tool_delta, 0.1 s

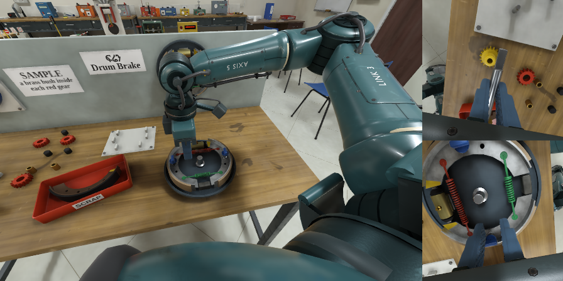R -65 318 303, 0 100 0, 18 0 -98, 22. L -590 282 182, 0 100 0, -20 0 98, 10. Base. Head -29 43. Camera 435, 0 68 73, 100 0 0

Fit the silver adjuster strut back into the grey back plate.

R519499493500500500508 L499500500500500500490 E501500
